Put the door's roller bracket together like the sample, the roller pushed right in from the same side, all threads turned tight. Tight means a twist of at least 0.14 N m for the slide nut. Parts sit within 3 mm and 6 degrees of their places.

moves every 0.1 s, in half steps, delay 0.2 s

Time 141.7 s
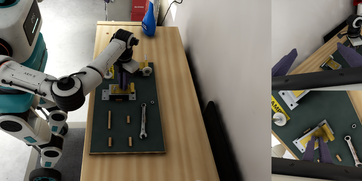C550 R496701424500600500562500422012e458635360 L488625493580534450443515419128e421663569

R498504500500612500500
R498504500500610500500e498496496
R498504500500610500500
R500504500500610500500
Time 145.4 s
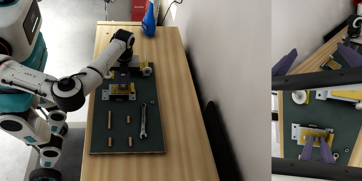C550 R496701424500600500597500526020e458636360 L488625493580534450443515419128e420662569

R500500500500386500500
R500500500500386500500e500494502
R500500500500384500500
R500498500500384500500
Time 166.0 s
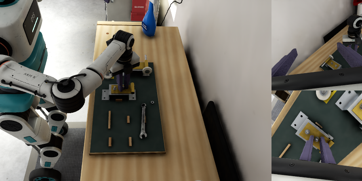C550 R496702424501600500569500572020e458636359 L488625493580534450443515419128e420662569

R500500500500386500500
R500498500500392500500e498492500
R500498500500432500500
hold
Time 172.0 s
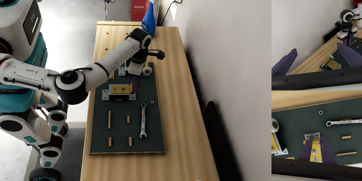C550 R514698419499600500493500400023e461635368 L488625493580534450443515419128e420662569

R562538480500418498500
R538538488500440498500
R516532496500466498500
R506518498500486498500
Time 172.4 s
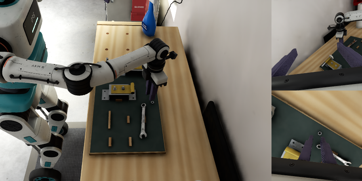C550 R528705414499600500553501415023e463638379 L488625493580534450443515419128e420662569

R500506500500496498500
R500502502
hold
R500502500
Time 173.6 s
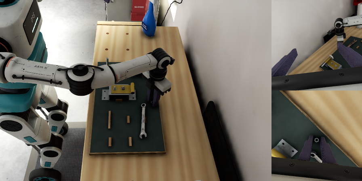C550 R530713414500600500563500422023e463641380 L488625493580534450443515419128e420662569

hold
R500500502
hold
hold
hold
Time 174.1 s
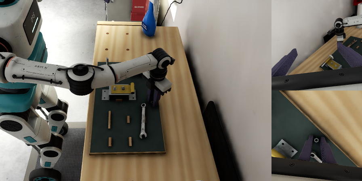C550 R530713414500600500563500422015e463641380 L488625493580534450443515419128e420662569

hold
hold
R500480500500494500500
R498462500500482500500
R494452500500454500500
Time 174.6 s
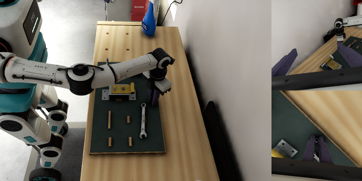C550 R530712414500600500564500423012e463641380 L488625493580534450443515419128e420662569

R490454502500426500500
R480458504500412500500
R472462506500408500500
R464472506498406502500
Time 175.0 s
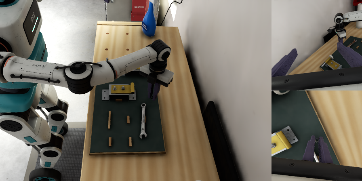C550 R527702415501600500593499463012e463636376 L488625493580534450443515419128e420662569

R458480508498406502500
R454488512500408502500
R450492512500408502500
R450496510500406502500
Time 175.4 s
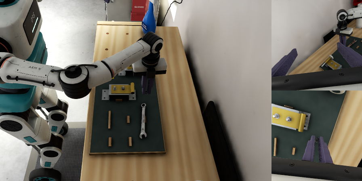C550 R519697417501600499595499532012e461634368 L488625493580534450443515419128e420662569

R452498510500406502500
R452498512500408502500
R452498512500408502500
R452498510500408502500
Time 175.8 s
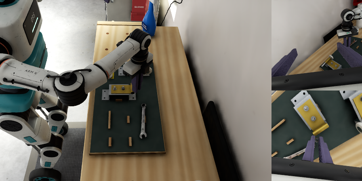C550 R508696419501600500551500586012e459634362 L488625493580534450443515419128e420662569

R452498510500408502500
R452498510500406502500
R452498512500406500500e492494484
R452496512500408500500
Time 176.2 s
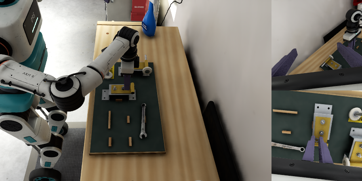C550 R497695421500600500482500598012e457634358 L488625493580534450443515419128e420662569

R456496510498414502500
R466502508498430502500
R476510506500448502500
R490512502500468500500
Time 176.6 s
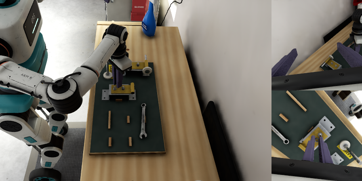C550 R488695424500600499428501569012e456634356 L488625493580534450443515419128e421663569

R498512500500484500500
hold
hold
hold
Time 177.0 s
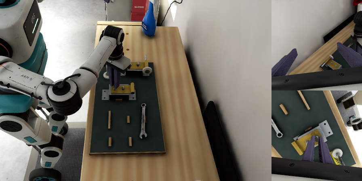C550 R486697424500600499418500557012e456635356 L488625493580534450443515419128e421663569

hold
R500502500502500500500
hold
R498504500
R498506500
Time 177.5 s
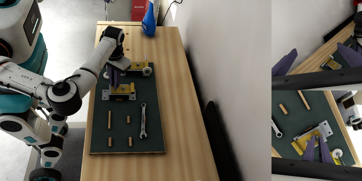C550 R486698424500600500418500557012e456635355 L488625493580534450443515419128e421663569

R500508500
R500510500
R500512500
R500510500
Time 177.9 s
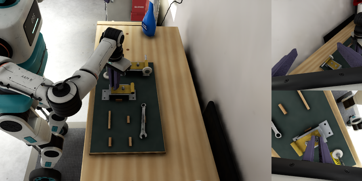C550 R486699424500600500418500557012e456636355 L488625493580534450443515419128e421663569

R500508500
R500506500
R500506500500508500500
R500506500500546500500
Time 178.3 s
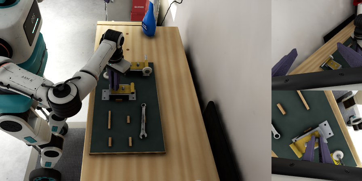C550 R486701424500600500418500557012e456637355 L488625493580534450443515419128e421663569

R500506500500586500500
R500506500500606500500
R500506500500610500500
R500506500500610500500e500496500
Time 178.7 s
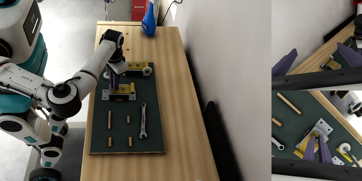C550 R486701424500600500458500591012e456637355 L488625493580534450443515419128e421663569

R500506500500610500500
R502506500500610500500
R502504500500612500500
R502504500500612500500
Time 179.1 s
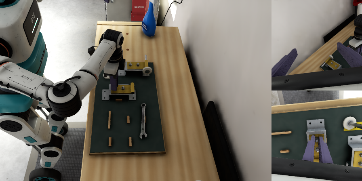C550 R486701424501600500538500593012e456636355 L488625493580534450443515419128e420663569

R502504500502610500500
R502504500502610500500
R500504500500612500500e500498500
R500504500500612500500
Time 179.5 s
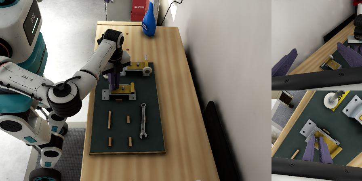C550 R486701424500600500594500535012e456637355 L488625493580534450443515419128e420663569

R500504500500610500500
R500504500500610500500
R500504500502610500500e498496498
R500504498502610500500
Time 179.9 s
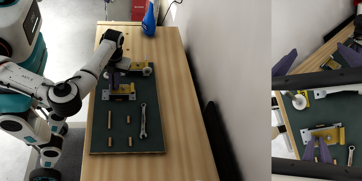C550 R486701424500600500589500454012e456637355 L488625493580534450443515419128e420662569

R500504498500612500500
R500504500500612502500
R500504500500610502500
R500504500500610500500
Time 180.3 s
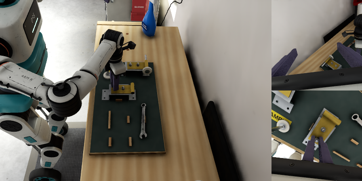C550 R486701424500600500526500404012e456636355 L488625493580534450443515419128e420662569

R500504500500610500500
R500504500500610500500
R500504500500612500500e500496500
R500504500500612500500
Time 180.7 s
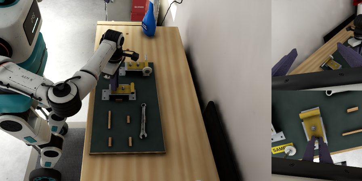C550 R486701424500600500447500415012e456636355 L488625493580534450443515419128e420663569

R500504500500610500500
R500504500500610500500
R500504500500602500500
R500504500500564500500
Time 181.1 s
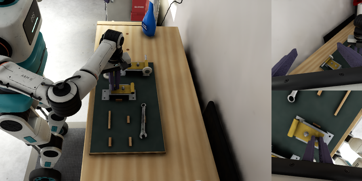C550 R486701424500600500402500482012e456636355 L488625493580534450443515419128e420662569

R500504500502524500500
hold
hold
R500502500500500500510
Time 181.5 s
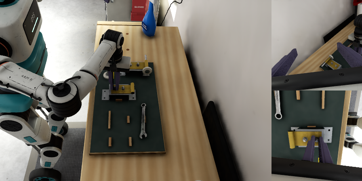C550 R486701424500600500401500510012e456636355 L488625493580534450443515419128e420662569

R500502500500500500508
hold
hold
hold
hold
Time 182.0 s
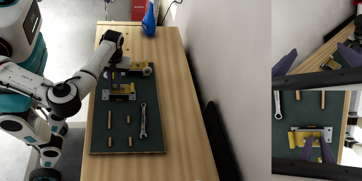C550 R486701424500600500401500510020e456636355 L488625493580534450443515419128e420662569

R500500500500474500500
R500500500498428500500
R502500500498396500500e502494506
R500500502500386500500
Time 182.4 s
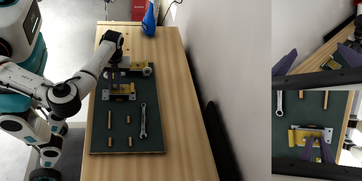C550 R486701424500600500401500485020e456636355 L488625493580534450443515419128e420662569

R500500500500386500500
R500498500500384500500
R500500500500384500500
R500500500500384500500
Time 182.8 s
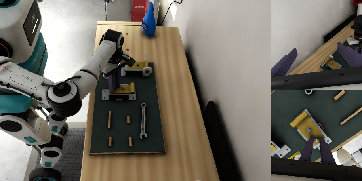C550 R486701424500600500447500415020e456636355 L488625493580534450443515419128e420663569

R500500500500384500500
R500500500500386500500e500494500
R500500500500386500500
R500498500500384500500
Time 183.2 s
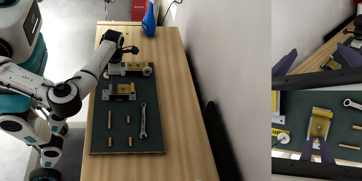C550 R486701424500600500531500405020e456636355 L488625493580534450443515419128e420662569

R500500500500384500500
R500500500500384500500
R500500500500384500500
R500500500500384500500
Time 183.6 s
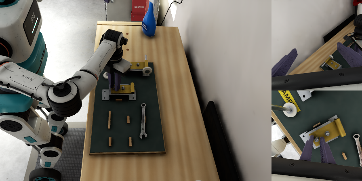C550 R486701424500600500593500463020e456636355 L488625493580534450443515419128e420662569

R500500500500386500500
R500500500500386500500
R500498500500384500500
R500498500500384500500
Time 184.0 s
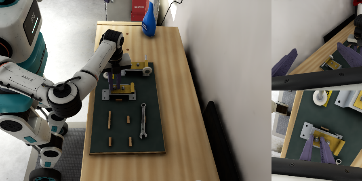C550 R486701424500600500588500547020e456637355 L488625493580534450443515419128e420662569

R500500500500384500500e500492504
R500500500498384500500
R500500500500386500500
R500500500500386500500
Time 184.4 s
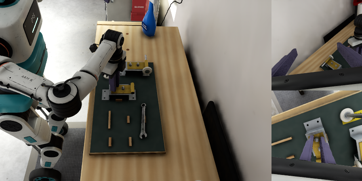C550 R486701424500600500520500598020e456636355 L488625493580534450443515419128e420663569

R502500500500410500500
R500500500500456500500
R500500500
hold
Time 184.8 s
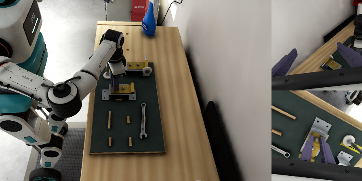C550 R486701424500600500459500591020e456637355 L488625493580534450443515419128e420663569

hold
R500500500500500500489
hold
hold
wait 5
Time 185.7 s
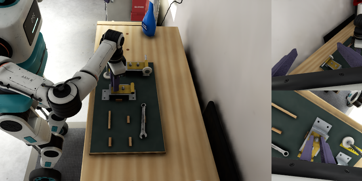C550 R486701424500600500459500591012e456637355 L488625493580534450443515419128e420663569

R500500500500526500500
R500500500500572500497
R500500500500604500505
R500500500500614500500
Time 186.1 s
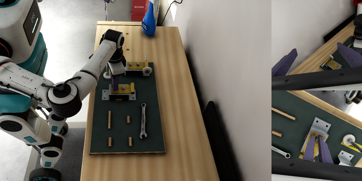C550 R486701424500600500483500599012e456637355 L488625493580534450443515419128e420663569

R500500500500616500500
R500500500500616500500e500496500
R500500500500616500500
R500500500500616500500
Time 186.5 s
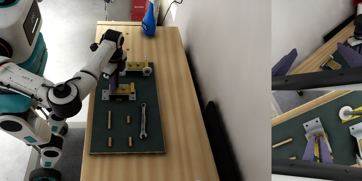C550 R486701424500600500564500576012e456637355 L488625493580534450443515419128e420662569

R500502500500616500500
R500502500500614500500e500492502
R500502500500614500500
R500502500500616500500
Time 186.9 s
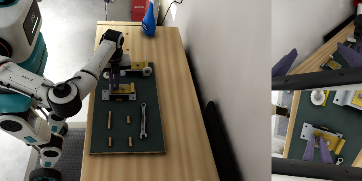C550 R486701424500600500600500500012e456636355 L488625493580534450443515419128e420662569

R500502500500616500500
R500502500500616500500
R500502500500616500500
R500502500500616500500
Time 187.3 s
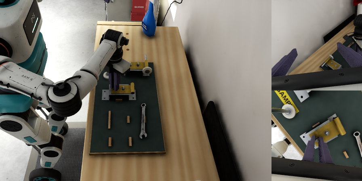C550 R486701424500600500564500423012e456636355 L488625493580534450443515419128e420662569

R500502500500616500500
R500502500500616500500
R500502500500614500500
R500502500500614500500e498494496
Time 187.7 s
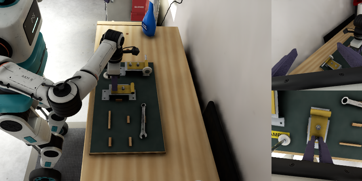C550 R486701424500600500482500402012e456636355 L488625493580534450443515419128e420662569

R500502500500616500500
R500502500500616500500
R500502500500616500500
R500502500500616500500
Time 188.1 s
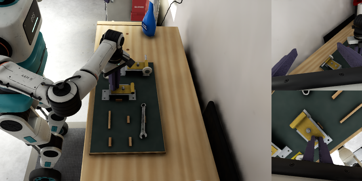C550 R486701424500600500413500450012e456636355 L488625493580534450443515419128e420662569

R500502500500590500500
R500502500500542500500
R500502500500510500500
hold
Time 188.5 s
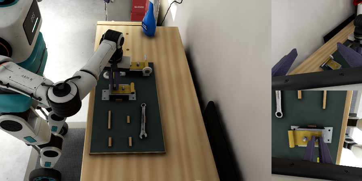C550 R486701424500600500401500510012e456636355 L488625493580534450443515419128e420662569

hold
R500502500500500500510
R500502500500500500508
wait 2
R500500500500472500500
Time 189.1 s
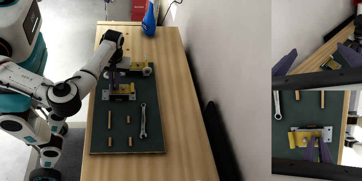C550 R486701424500600500401500512022e456636355 L488625493580534450443515419128e420662569

R500500500500426500500
R500500500500396500500
R500500500500386500500e500494502
R500500500500384498500
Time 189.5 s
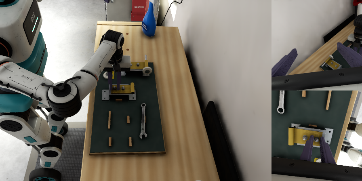C550 R486701424500600500403500475020e456637355 L488625493580534450443515419128e420662569

R500498500500384498500
R500498500500384500500
R502500500500384500500
R500500500500386500500
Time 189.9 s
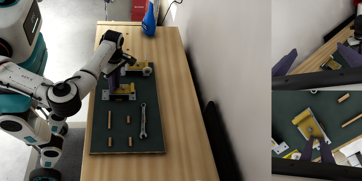C550 R486701424500600500457500410020e456636355 L488625493580534450443515419128e420662569

R500500500500386500500
R500500500500384500500
R500500500500384500500
R500500500500384500500e500496500
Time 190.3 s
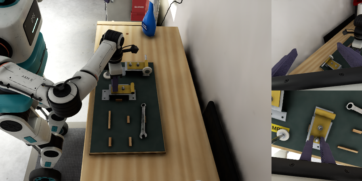C550 R486701424500600500541500409020e456637355 L488625493580534450443515419128e420663569

R500500500500384500500
R500500500500386500500
R500500500500386500500
R500500500500384500500
